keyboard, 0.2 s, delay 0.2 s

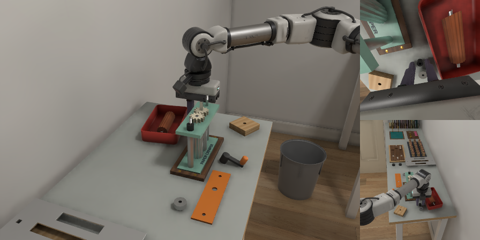R 41 429 755, 0 100 -1, -93 0 37, 26. Base. Camera 451, -1 49 87, 100 2 0

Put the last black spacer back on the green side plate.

> a1
